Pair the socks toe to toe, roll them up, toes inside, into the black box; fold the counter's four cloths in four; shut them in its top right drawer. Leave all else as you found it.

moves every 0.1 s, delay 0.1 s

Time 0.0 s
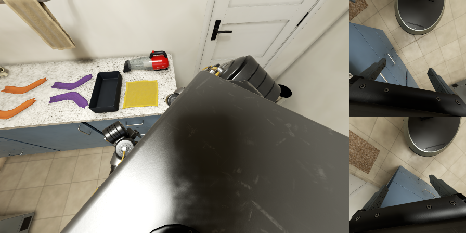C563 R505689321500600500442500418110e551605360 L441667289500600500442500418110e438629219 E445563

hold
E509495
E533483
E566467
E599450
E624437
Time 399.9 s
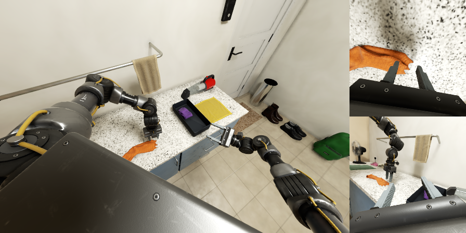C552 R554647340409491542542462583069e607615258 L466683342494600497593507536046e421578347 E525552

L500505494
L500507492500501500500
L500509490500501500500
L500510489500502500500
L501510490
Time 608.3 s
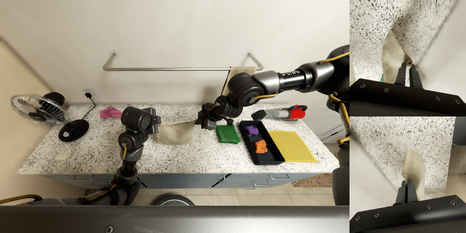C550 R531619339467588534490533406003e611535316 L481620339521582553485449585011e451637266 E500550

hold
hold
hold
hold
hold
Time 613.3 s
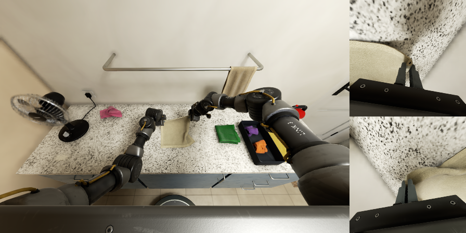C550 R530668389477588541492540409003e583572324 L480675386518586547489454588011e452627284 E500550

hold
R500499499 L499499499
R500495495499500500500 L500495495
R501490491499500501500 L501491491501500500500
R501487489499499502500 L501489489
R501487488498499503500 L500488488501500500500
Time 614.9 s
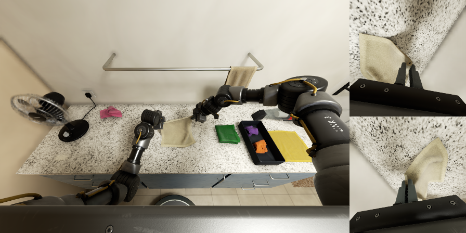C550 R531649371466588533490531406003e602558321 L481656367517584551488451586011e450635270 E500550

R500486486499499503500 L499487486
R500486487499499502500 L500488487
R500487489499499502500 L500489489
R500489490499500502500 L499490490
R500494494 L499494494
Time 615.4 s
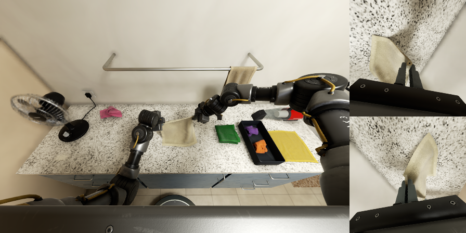C550 R532641364462587531489529405003e609555319 L481650361517584551488451586011e450637266 E500550

hold
hold
hold
hold
L500500500
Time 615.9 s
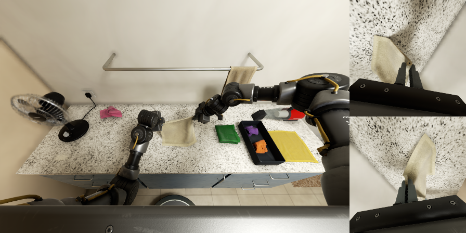C550 R532641363461587531489529405003e610554318 L481649360517585551488451586011e450637265 E500550

hold
hold
R500500504 L499500505
R500501510 L499501510
R500502514501500500500 L500502514
R500503515 L500502515
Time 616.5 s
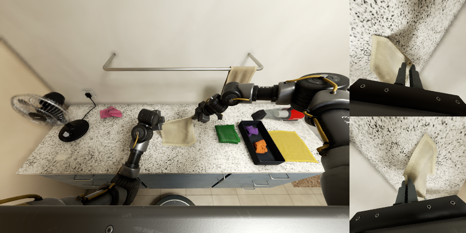C550 R532641365461587531489529405003e609554319 L481649362517584551488451586011e451636267 E500550

R500503516501501500500 L499501516
R500502517501501500500e493500503 L499501516
R500502517e491501504 L500501517
R500503518502500500500e491502504 L500502518
R501507518502501500500e492505503 L499506519
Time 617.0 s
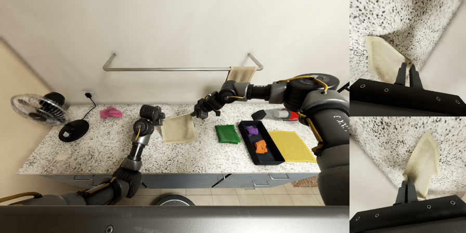C550 R531643374461586533488530405003e605556320 L481650370517585550488451586011e452633273 E500550

R501510518502501499500e489507504 L499510518
R500512518502501499500e486508505 L499512517
R500512518503501498500e488509503 L499512517
R499512517503501498500e486510504 L499512517
R500512516503501499500 L500512516
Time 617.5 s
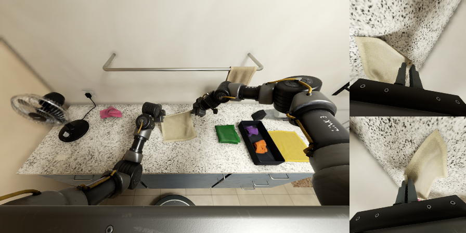C550 R531648383463586536487534407003e599559322 L480655380517585550488451586011e453630280 E500550

R500514514502501499500 L500514514
R501516511502501498500 L500516511
R500516508502501498500 L499516508e502497504
R500515507502501499500 L499515507
R500514507502501499500 L500514506
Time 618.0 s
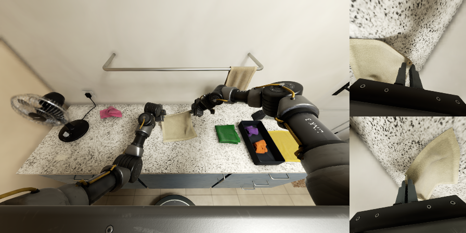C550 R531656390466585540487538408003e592565323 L480663387517585550488451586011e453627284 E500550

R500514506502501499500 L500513507
R500512506502501499500 L500512506
R500511505502500499500 L500511505
R500507504 L499507503
hold
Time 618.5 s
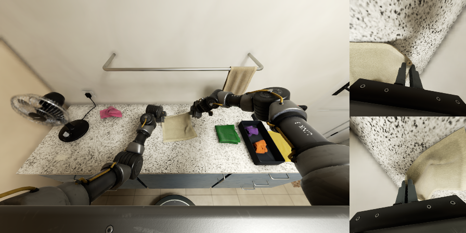C550 R531663394468585543487541410003e588571323 L480670391517585550488451586011e453625287 E500550

hold
hold
hold
R501501497501500500500 L501500495500499500500
R502503493502499499500 L502500490500498500500
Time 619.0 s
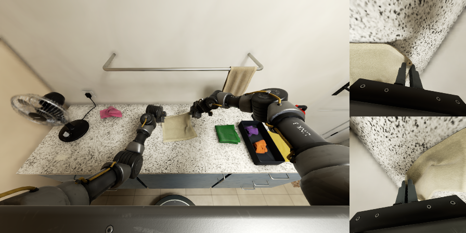C550 R531664394468584543487541410003e587572323 L480671391517584551488451586011e453625288 E500550

R503504491502498499500 L502500487500498500500
R503503490502498499500 L503499487500498500500
R503504490502498499500 L503500485500497500500
R503505489503498499500 L502501485500497500500
R504507488504499500500 L502504485499498500500
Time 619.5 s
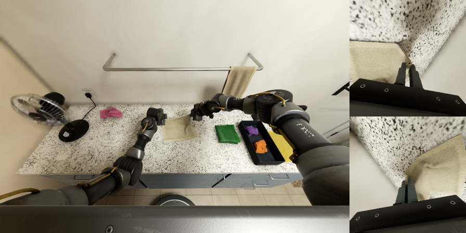C550 R533666390469583545490544411003e592573322 L482671385515584551485451586011e453629282 E500550

R503509487505499500500e510504496 L503506484499498501500
R504510486505499499500e509505496 L503508483498498501500
R503510486506500499500 L503507483498498501500
R503510485506500499500 L502507482
R504511485506500499500 L502507482499498500500
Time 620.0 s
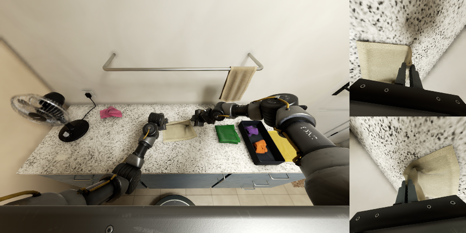C550 R534670383469580552492552415003e597575319 L483674376512586550482453586011e451632275 E500550

R503512486506500499500 L502510483498498500500
R503513487506500499500 L503510486498499501500
R503513489505501500500 L502511488498500501500
R502514489505501500500 L502511489498500500500
R501512490505500500500 L502509489497500500500
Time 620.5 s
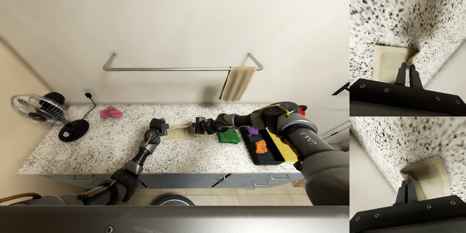C550 R536677376470575559492560420003e602582316 L484679368510587547480455587011e449635270 E500550

R502511491505500499500 L502508489
R502510492504501499500 L502508490498500500500
R502510491504501500500 L501508490
R501509492504501500500e502514492 L501507491498500500500
R502508493503501500500e504514491 L501507492
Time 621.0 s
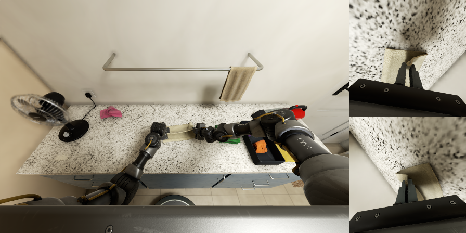C550 R538683370472570566492567426003e603590311 L485684362511589544480459589011e449637266 E500550

R502505496502500500500e503509494
L500501498
hold
hold
hold
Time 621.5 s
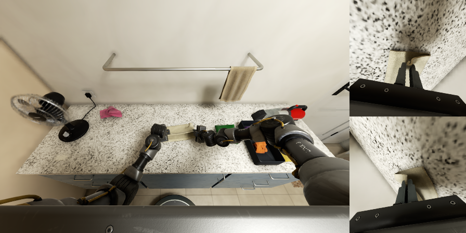C550 R538685369472568567492568427003e603592310 L486685360510590543480460589011e449637265 E500550

L500500500
R500500498501501499500 L500500499
R500502496502501499500 L501501497
R500504493503501499500 L501502496
R500505492504501499500e501510493 L500502495
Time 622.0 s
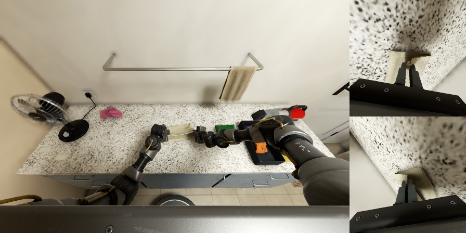C550 R538686368473567569491570429003e603594309 L486686359510590543480460589011e449637264 E500550

R500504492504501500500e502513491 L500502495
R501505491504500499500e503513490 L501502494
R501505492504500499500e501511492 L501502494
R500505493503501499500e499509494 L500502495
R499503495502501500500 L500502497
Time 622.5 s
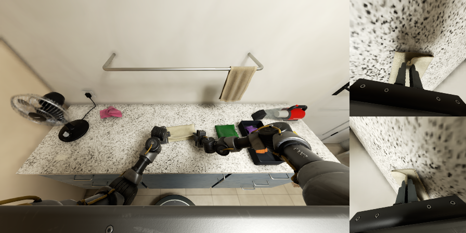C550 R538688364475563573492574433003e604599306 L486687357510590543480460589011e448638263 E500550

hold
hold
hold
R500499500500500500513 L500499500500500500529
R500498500
hold
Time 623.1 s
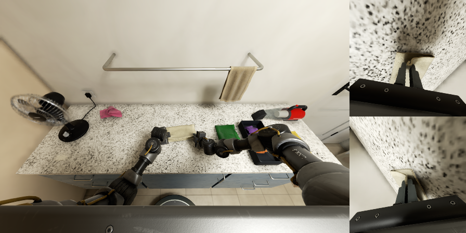C550 R538689363475563574491575434006e603600305 L486687356510590543480460589012e448638262 E500550

R500498500
R500498500 L500499500
R500498500
hold
hold
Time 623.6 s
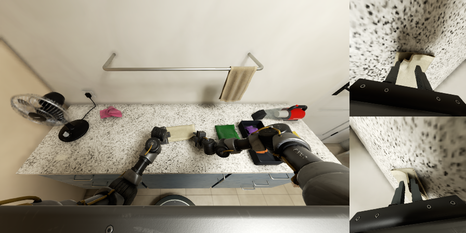C550 R538688363475562574491575434016e604600305 L486687356510590543480460589040e448638262 E500550

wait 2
Le488499506
Le478498511
Le476496513
Le479495514
Le480494515
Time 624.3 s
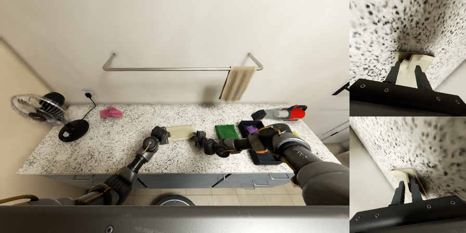C550 R538688363475562574491575434016e604600305 L486687356510590543480459589040e441638266 E500550

Le481493517
Le482491519
Le483489521
Le484487522
Le485486523
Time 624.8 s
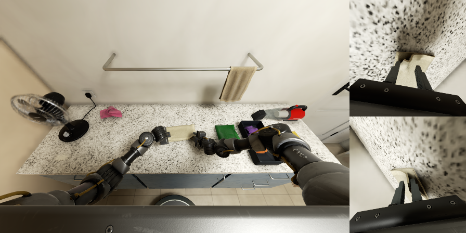C550 R538688363475562574491575434016e604600305 L486687356510590543480459589040e430633275 E500550

Le486483525
Le487481527
Le488479528
Le490477528
R500498499 L499499499e492477525
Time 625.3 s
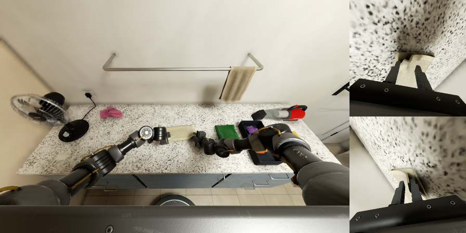C550 R538688363475562574491575434016e604600305 L486687356510590543480459589040e422624288 E500550

R502495494 L497495497e492486514
R504491489 L497491495500500498500
R504489486e514498494 L497488494
R504488487e516500490 L495487494500500498500
R502489490498498500500e514497494 L491487497500501498500
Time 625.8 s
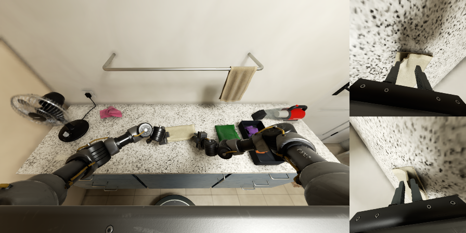C550 R540684358475563574491575434016e609599302 L485683354512589543479459589040e417618293 E500550

R502490495497497499500 L487488500
R500489498496495499500 L483487502500502499500
R500490499495495499500 L481486503500502499500
R500489499494495499500 L478486504501502499500
R501488498494495500500 L478485503501502499500
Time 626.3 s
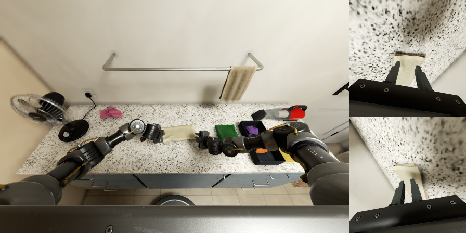C550 R540679356472567569497571430016e614593303 L478676354515589543481460589040e410617292 E500550

R501487498494494500500 L478484503
R501488498493494499500 L478484503500502499500
R500488498493494499500 L478485503500502499500
R500488498494494499500 L478485504501502499500
R500488498494495499500 L479486503501502499500
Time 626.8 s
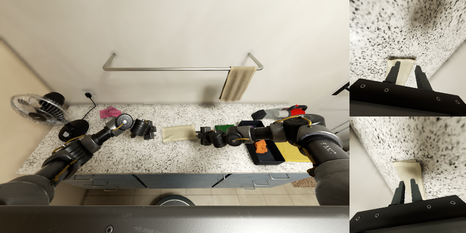C550 R541673355466575557505562422016e618584305 L466668356518588544483459590040e399612291 E500550

R501489498494495499500 L480486503501502499500e480484501
R501490498495495499500 L482487502500502499500e481483502
R501490498495496499500 L483487503
R501491498495496499500 L484489502500502500500
R501491499496496499500 L484489503
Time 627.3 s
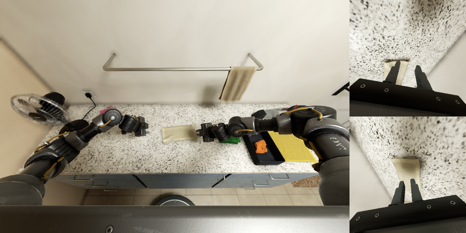C550 R541667354463580547513554417016e620576308 L456661357521587544485458590040e390606291 E500550

R500492498496496499500 L486490502501501499500
R500492498496497500500 L487490502501501499500
L493495500
hold
hold
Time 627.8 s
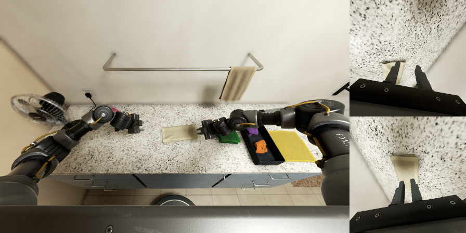C550 R541663353461583539518549415016e620572309 L449656358523586545487457589040e385602290 E500550

hold
L500500500
hold
R499500500
hold
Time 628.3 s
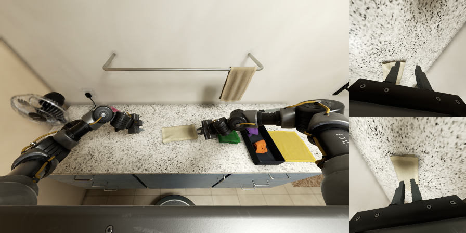C550 R541663353461583539518549415016e620572309 L449656358523587545487457589040e384602290 E500550

hold
hold
L500499500
R500499500e499498502 Le500501502
Re500499502 Le500503503
Re501502501 Le499505504
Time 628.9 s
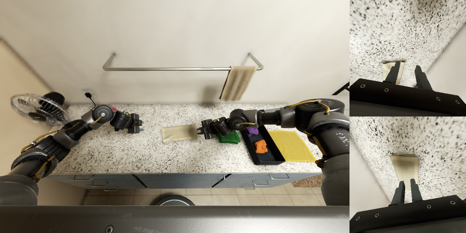C550 R541662354461583539518549415016e620571310 L449655358523587545487457589040e384602290 E500550

R500499500e502503501 Le499505506
Re503504501 L500499500e500507507
Re503505501 Le500508508
Re503506501 Le500508509
Re503506500 Le500508509
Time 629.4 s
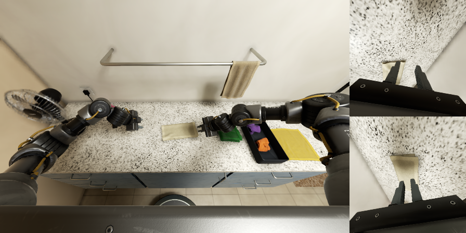C550 R541655353461583539518549415016e621565310 L449647358523586545487457589040e384597293 E500550

Re503506500 L500499500e501508509
Re502506500 Le501508509
Re502507500 Le501508510
Re502507500 Le498504511
Re502506500 Le496499511
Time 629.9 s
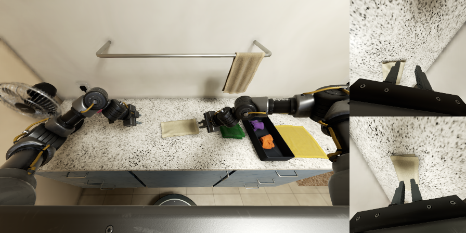C550 R541642353461583539518549415016e623557310 L449635358523586545487457589040e383590298 E500550

Re501505500 Le495496509
R500500500e501505500 Le496495507
Re501505500 L500501500e497496506
Re500504500 Le498498505
Re500503500 Le498499504
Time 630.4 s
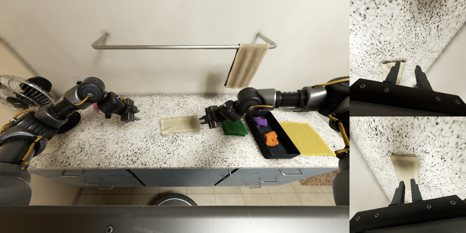C550 R541634353461583539518549415016e623551310 L449627358523586545487457589040e381580302 E500550

hold
R500501500
hold
hold
hold
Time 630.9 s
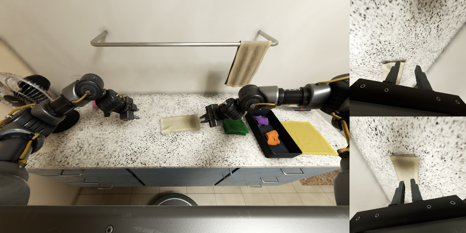C550 R541632354461583539518549415016e624549310 L449625358523587545487457589040e381578303 E500550

R498502502500495498540
R496503503500491496540
R495503505500489496540
R494503505500489496540
R494504505500488496540
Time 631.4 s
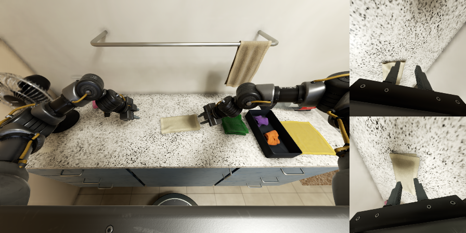C550 R540633355460585534531547418039e621549312 L449625358523587545487457589040e381578303 E500550

R494504505500488496540
R494504505501487495530
R494504505501487495500
R493504506500486495500
R493504506500485494500
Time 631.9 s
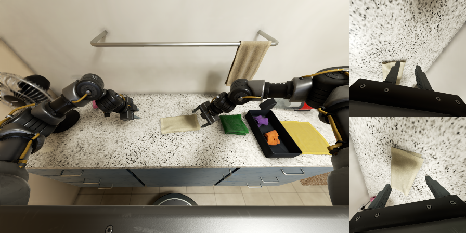C550 R536636358461588525553544428090e615548315 L449625358523587545487457589040e381578303 E500550

R493505506500484494500
R493505507500484494500
R493505507501484494500
R493505507501484494500
R493506507500483494500e473493510
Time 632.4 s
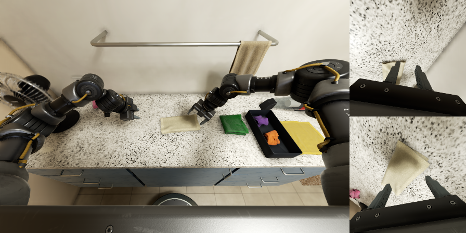C550 R532638361465592515577538448090e605546321 L449625358523587545487457589040e381578303 E500550

R493505508500483494500
R493505508501483493500
R493506508501482493500
R493505508500482493500
R493505508500483494500
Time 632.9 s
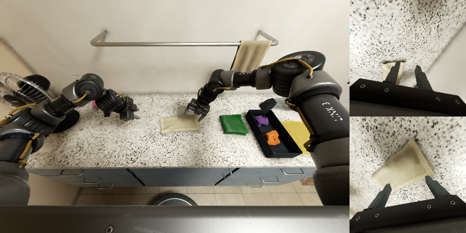C550 R529641366473596505593527477090e590543325 L449625358523587545487457589040e381578303 E500550

R493505508501484494500
R494505507501484494500
R494504507500485494500e473505504
R494505507500486494500e471508502
R491510504501490494500e472510501
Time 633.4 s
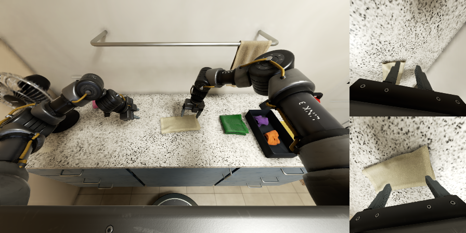C550 R525644370483599499598517505090e574544328 L449625358523587545487457589040e381578303 E500550

R488515501501494493500e470515501
R486519499501497492500e466519500
R485521498501499492500e465521497
R486521498501500493500e467523496
R489522498501500494500e471524494
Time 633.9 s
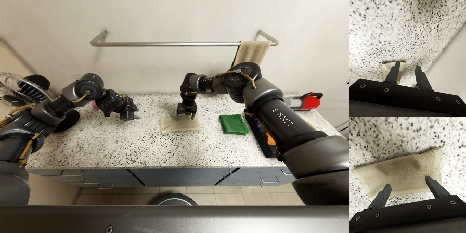C550 R518653370496600499599504514090e557552327 L449625358523587545487457589040e381578303 E500550

R493522499e481523494
R496522499e488523495
R499515499
hold
hold
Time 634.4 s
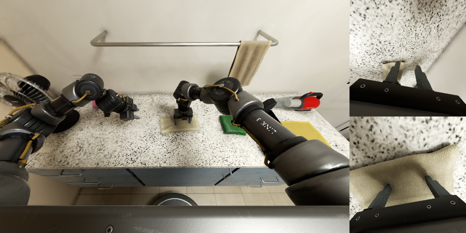C550 R515662370500600500599500514090e547563325 L449625358523586545487457589040e381578303 E500550

hold
R505502500
R509502500
R514502500500501500500
R516502500
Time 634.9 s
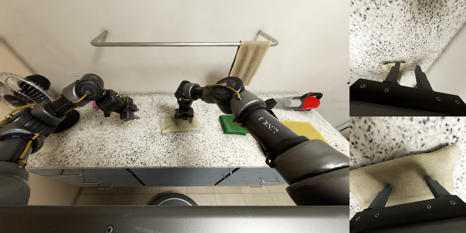C550 R518662370500600500599500514090e550563325 L449625358523586545487457589040e381578303 E500550

R517502500
R516502499500501500500
R515502499
R513502500
R509502500
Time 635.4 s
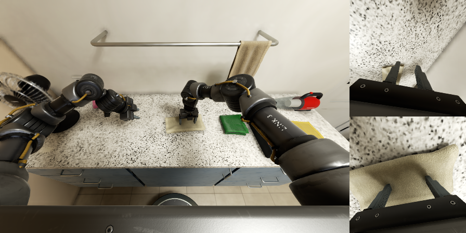C550 R525662370500600500599500513090e558561327 L449625358523586545487457589040e381578303 E500550

hold
hold
hold
R509502499499502499500
R515502499
R520502499500503500500 L501500500
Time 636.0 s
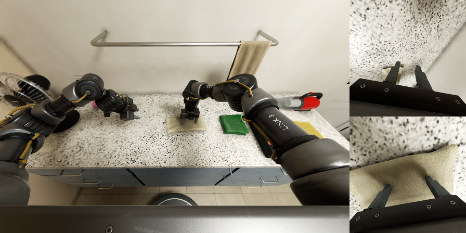C550 R527662370500600500599500512090e560561327 L449625358523586545487457589040e381578303 E500550

R522502499500503500500
R524502499500503500500
R524502499500503500500
R524502500500503500500
R523502500500503499500
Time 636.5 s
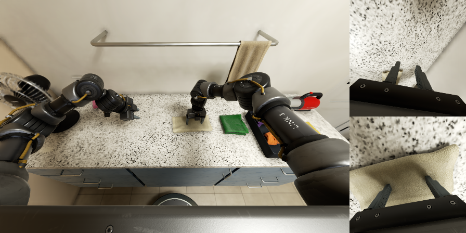C550 R537662369500600500600500507090e570560328 L449625358523586545487457589040e381578303 E500550

R521502499500503499500
R518502499499502500500
R512502499
R505502499500501500500
hold
